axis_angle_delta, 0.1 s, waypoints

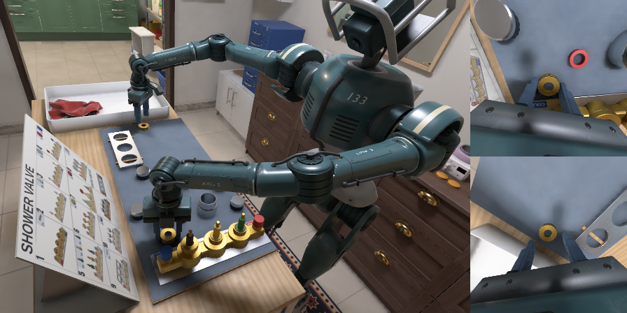R 451 -578 66, 1 1 -100, 69 72 1, 54. L 564 -36 27, 0 0 -100, -91 40 0, 41. Base. Camera 738 408 649, -50 -63 -59, -83 54 13

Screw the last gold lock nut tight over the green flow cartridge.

right position: 0.0 0.1 0.1; rotation: -0.84 0.32 -0.44 0.3
left position: -0.1 0.1 3.1; rotation: 0.08 -0.10 -0.99 0.5; gripper: 3.0
base: 0.0 0.0 0.0
